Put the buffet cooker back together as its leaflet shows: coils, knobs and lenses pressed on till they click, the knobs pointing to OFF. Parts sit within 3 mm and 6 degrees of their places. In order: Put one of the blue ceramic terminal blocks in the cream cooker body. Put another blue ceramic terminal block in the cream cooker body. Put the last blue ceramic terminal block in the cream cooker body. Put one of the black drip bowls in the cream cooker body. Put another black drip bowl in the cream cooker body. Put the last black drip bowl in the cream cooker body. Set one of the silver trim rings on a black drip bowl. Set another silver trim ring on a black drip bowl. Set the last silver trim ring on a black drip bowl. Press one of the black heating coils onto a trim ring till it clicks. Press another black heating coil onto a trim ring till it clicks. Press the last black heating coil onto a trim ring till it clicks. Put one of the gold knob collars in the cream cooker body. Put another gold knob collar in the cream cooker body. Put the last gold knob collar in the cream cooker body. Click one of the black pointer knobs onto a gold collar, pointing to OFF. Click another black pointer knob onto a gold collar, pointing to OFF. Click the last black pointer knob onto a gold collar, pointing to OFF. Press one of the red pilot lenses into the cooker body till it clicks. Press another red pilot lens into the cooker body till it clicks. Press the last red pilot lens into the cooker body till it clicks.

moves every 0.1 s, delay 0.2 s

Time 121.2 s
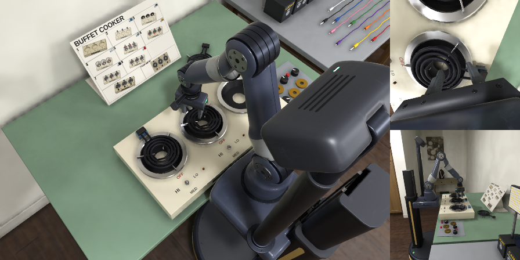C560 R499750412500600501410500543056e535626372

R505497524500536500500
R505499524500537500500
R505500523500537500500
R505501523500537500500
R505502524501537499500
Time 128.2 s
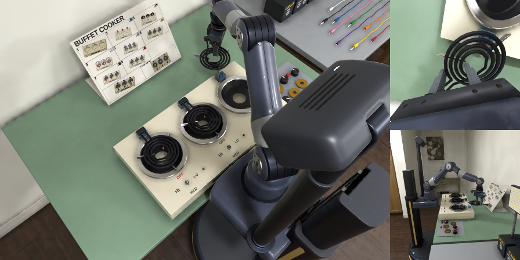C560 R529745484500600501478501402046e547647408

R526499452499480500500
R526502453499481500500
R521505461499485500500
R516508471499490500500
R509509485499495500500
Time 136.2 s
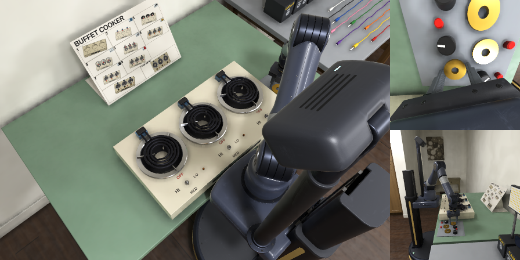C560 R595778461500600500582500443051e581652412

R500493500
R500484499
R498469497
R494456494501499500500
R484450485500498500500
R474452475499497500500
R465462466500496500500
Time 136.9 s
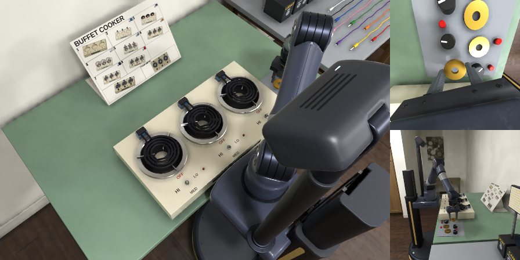C560 R594765460500600500582500443051e579644405

R457474459500495501500
R453487455499495501500
R452495454499496500500
R451499453500496500500
R452500454500496501500
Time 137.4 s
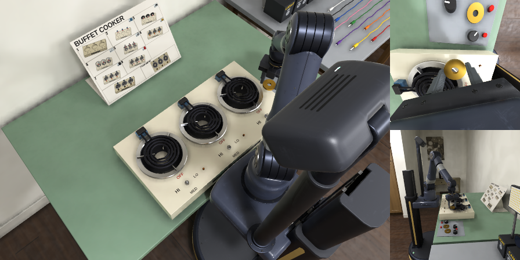C560 R575748441500600500586500450051e567627384

R452500454499496501500
R452500453499496500500
R451500453500496500500
R452500454500495501500
R452500453500495501500
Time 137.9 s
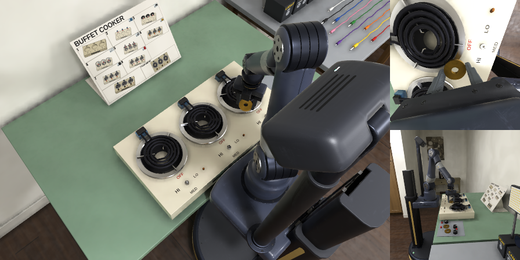C560 R548748416501600500590499456051e557621368

R454500452499496501500
R456500451499496501500
R457501450499496501500
R458501448499496501500
R461500447499496501500
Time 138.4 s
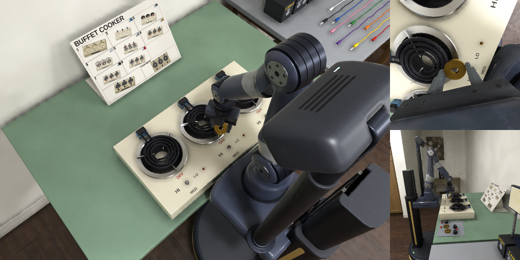C560 R523748390501600501593499464051e552618354

R463500445499496501500
R466501444499496501500
R470503446499496501500
R475506452499497501500
R482511465
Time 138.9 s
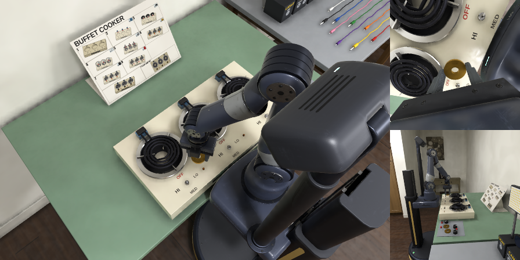C560 R503748361501600501596500471051e546618347

R488515477499499500500
R493514489
R498511497
R500507501
R500504501
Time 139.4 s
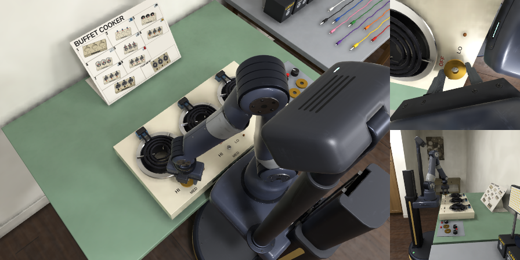C560 R494754344501600500597500474051e534621343

hold
hold
R501499500
hold
hold
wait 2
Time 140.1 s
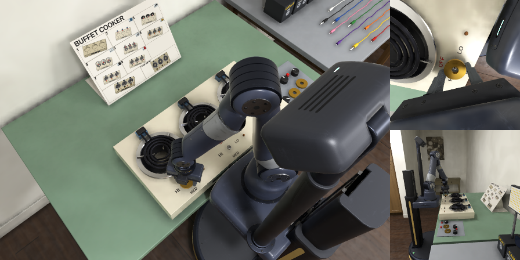C560 R494756344500600500597500474051e532622343

hold
hold
R501500502
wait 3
R501500501
R502502501499500501500
R502504501
R501505501499500500500
R500505500
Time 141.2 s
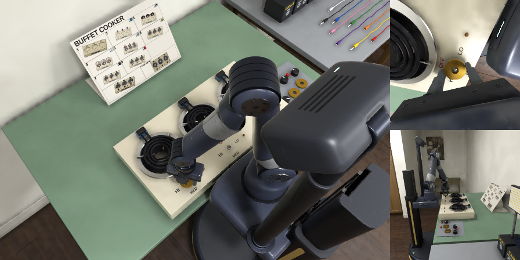C560 R494757344500600500597500474051e531622343

R500505500
R501506500
R501506501
hold
hold
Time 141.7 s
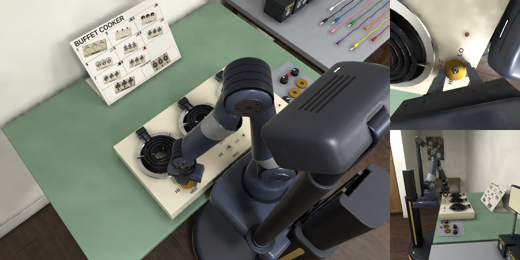C560 R494759344500600499597500474051e528624344

hold
R501500501
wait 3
R501500501500500500515
R501500501500500500511
hold
hold
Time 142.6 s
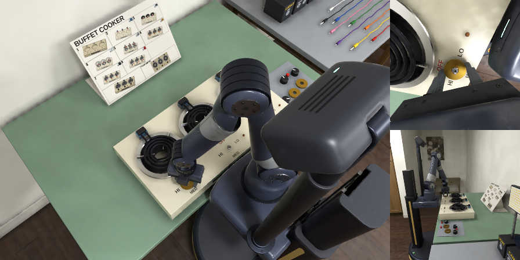C560 R494760344500600499597500474053e527624344

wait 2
R501492501
R502485503
R507477512500499500500
R513472523500499500505
R522475538500498500500
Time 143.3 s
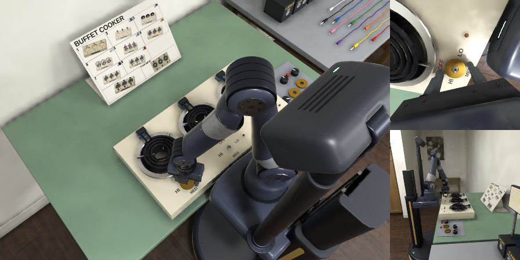C560 R494757345500600499597500474061e531622344

R529485549500497500500
R534493556500496500500
R536498557500496500500
R540501555501496499500
R543502552501495499500
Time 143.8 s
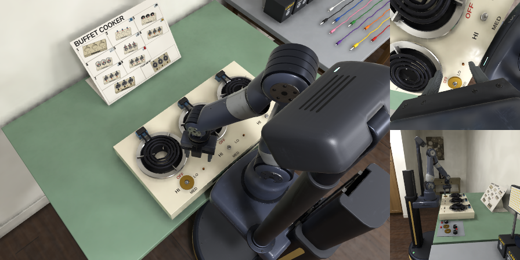C560 R506747366499600498598500478066e549618348

R547502550501495500500
R549502548501496500500
R551502546501496499500
R551502543501496499500
R554502542501496499500
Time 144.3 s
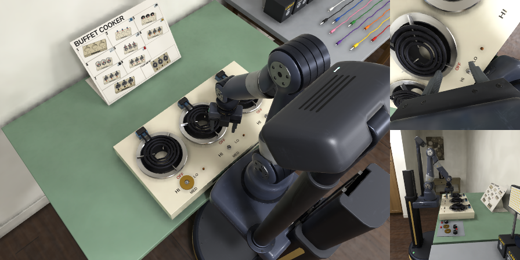C560 R530747394498600498599501486066e554618355

R555502541501496499500
R555502540501496499500
R555502539501496499500
R556502539501496499500
R556502540501496499500
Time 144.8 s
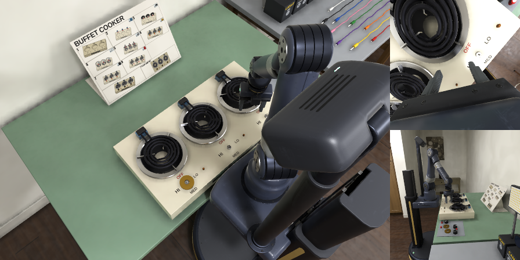C560 R558748416499600499600501494066e561621368

R556502540500495499500
R556503540500495499500
R556506540501496499500
R553511538501496499500
R548520534501496499500
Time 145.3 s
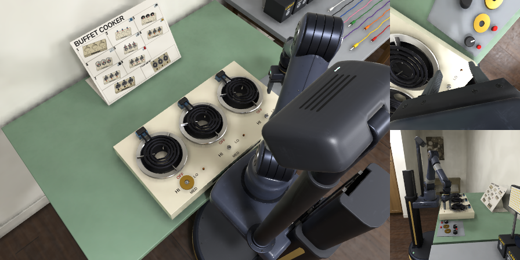C560 R592749440499600499600501503066e577630387

R543530530500497499500
R529536520500498499500
R515537511
R505528504
R501518501501500500500
